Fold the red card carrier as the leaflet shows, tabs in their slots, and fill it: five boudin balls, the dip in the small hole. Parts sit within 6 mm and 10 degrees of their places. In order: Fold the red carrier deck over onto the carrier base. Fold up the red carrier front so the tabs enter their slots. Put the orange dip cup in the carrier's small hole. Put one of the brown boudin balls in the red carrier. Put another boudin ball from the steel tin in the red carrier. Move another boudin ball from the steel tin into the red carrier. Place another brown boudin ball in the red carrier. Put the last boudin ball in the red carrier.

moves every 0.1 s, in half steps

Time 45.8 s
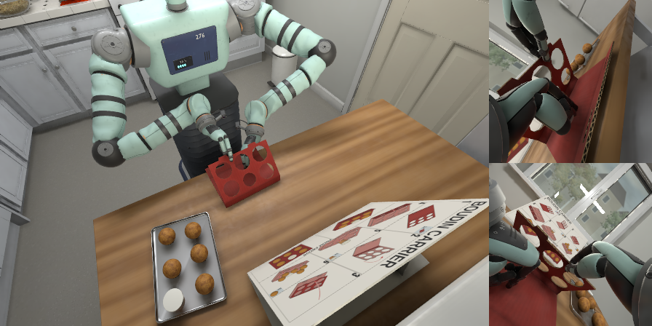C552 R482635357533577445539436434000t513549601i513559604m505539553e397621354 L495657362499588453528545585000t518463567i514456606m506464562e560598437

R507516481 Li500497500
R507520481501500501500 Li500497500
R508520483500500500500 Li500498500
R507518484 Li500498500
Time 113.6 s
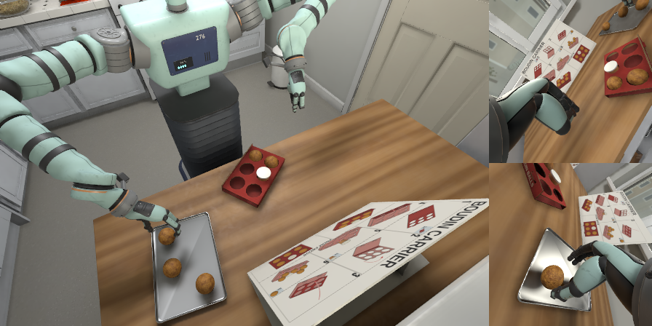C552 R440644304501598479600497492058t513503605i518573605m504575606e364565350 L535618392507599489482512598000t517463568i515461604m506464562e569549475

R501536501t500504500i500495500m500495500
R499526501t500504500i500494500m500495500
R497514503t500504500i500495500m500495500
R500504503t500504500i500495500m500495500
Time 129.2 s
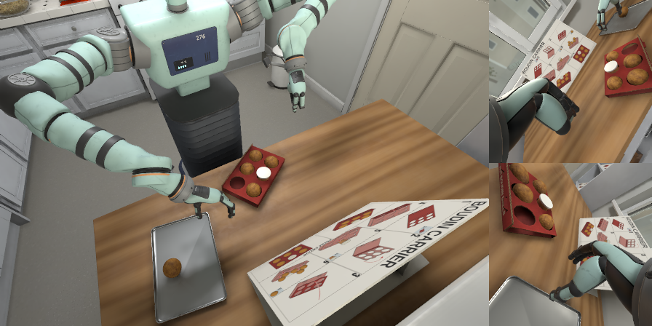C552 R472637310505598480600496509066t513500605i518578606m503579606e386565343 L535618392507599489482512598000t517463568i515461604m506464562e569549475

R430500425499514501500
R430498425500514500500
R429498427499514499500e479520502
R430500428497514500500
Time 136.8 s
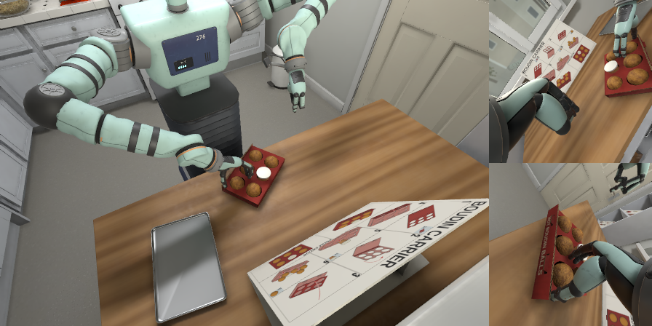C552 R487649347513598483589497546067t513499605i518578605m503579605e398570341 L535618392507599489482512598000t517463568i515461604m506464562e569549475

R499492501
R497474503
R496446502
R489432497e479468505
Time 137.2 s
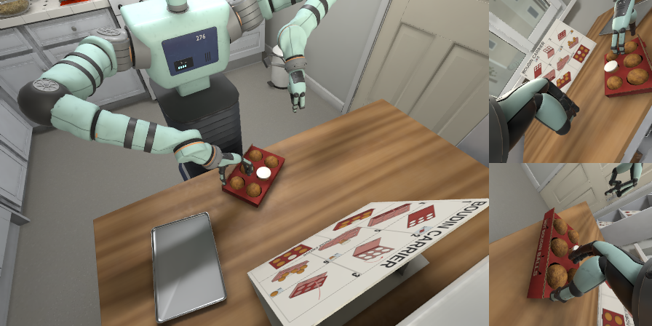C552 R487643346513598483589497546067t512500605i518578605m503579605e397566342 L535618392507599489482512598000t517463568i515461604m506464562e569549475

R474436489e465474505
R456444480e446482507
R438454469e434494509
R428460462e428500512
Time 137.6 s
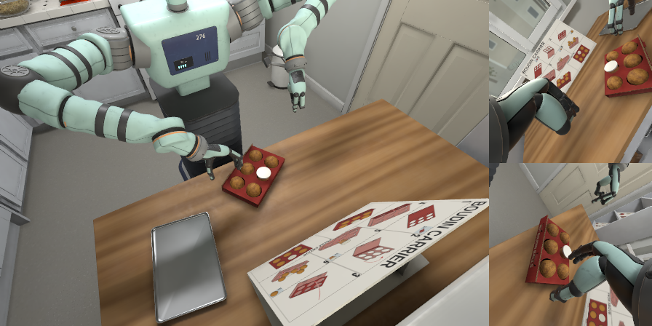C552 R478631342513598482589497546067t512500605i518578605m503579605e385561344 L535618392507599489482512598000t517463568i515461604m506464562e569549475

R424464461e430498516
R426462462
R426460462
R441472472
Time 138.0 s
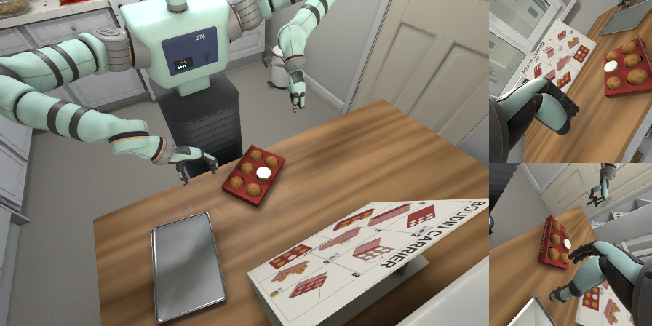C552 R461623333513598483589496546067t512500605i518578605m503579605e369560348 L535618392507599489482512598000t517463568i515461604m506464562e569549475

R471486487
hold
hold
hold
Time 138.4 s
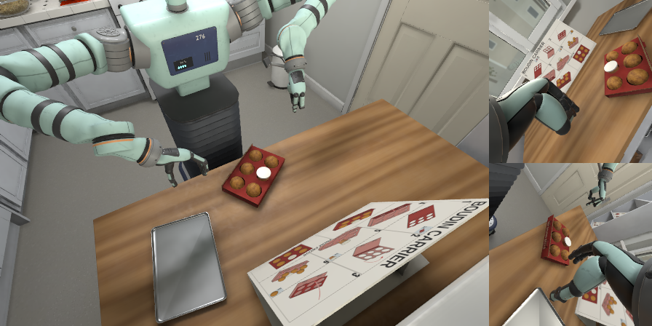C552 R458622331513598483589497546067t512500605i518578605m503579605e366560349 L535618392507599489482512598000t517463568i515461604m506464562e569549475

hold
hold
Lt500500506i499491503m499500504
Lt499507524i499479504m499498517
Lt496527535i500464502m498480535
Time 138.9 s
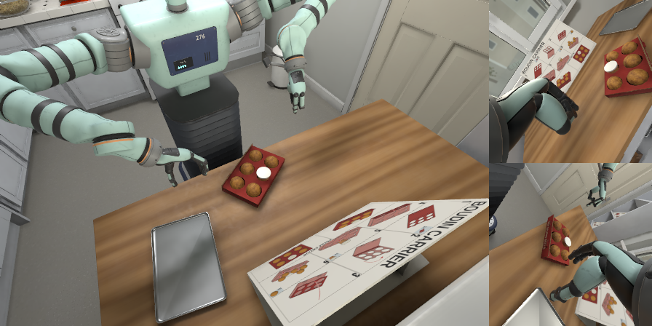C552 R458622331513598483589497546067t512500605i518578605m503579605e366560349 L535618392507599489482512598000t517463577i514454606m505464569e569549475

Lt496542528i503460499m498453537
Lt497540512m499455523
Lt499523501i503481496m500468507
Lt500510498m500485500
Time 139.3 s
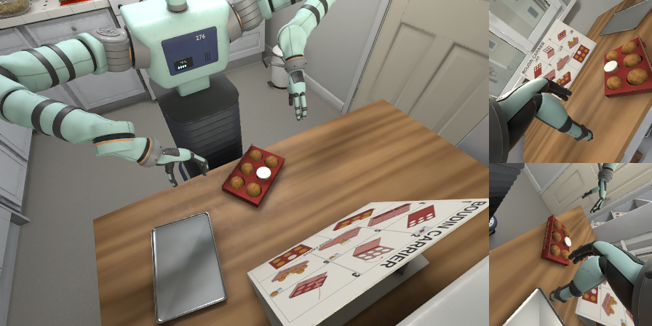C552 R458622331513598483589497546067t512500605i518578605m503579605e366560349 L535618392507599489482512598077t513506604i517415606m503418606e569549475

Lt500505499
hold
hold
hold
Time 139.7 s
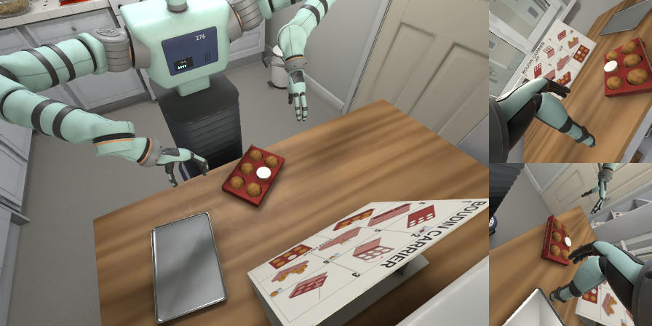C552 R458622331513598483589497546067t512500605i518578605m503579605e366560349 L535618392507599489482512598081t513511603i518411604m503411605e569549475

hold
hold
hold
hold
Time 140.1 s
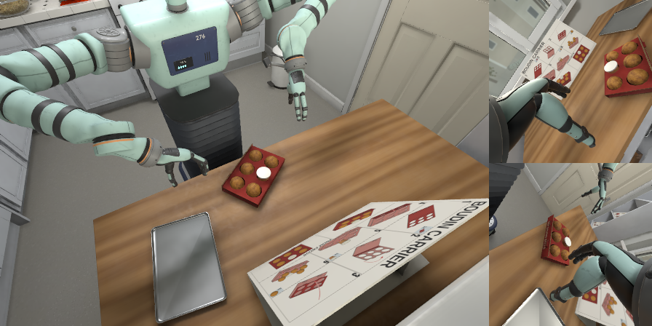C552 R458622331513598483589497546067t512500605i518578605m503579605e366560349 L535618392507599489482512598081t513511603i518411604m503411605e569549475

hold
hold
hold
hold
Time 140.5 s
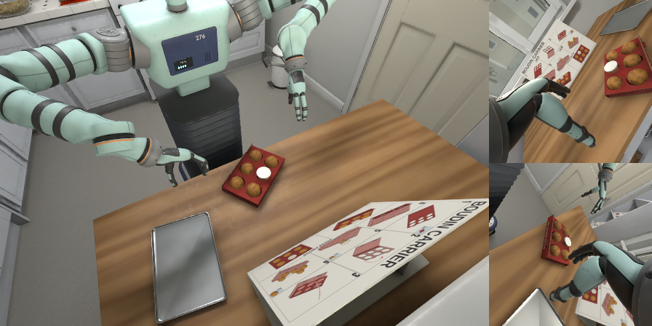C552 R458622331513598483589497546067t512500605i518578605m503579605e366560349 L535618392507599489482512598081t513511603i518411604m503411605e569549475

done
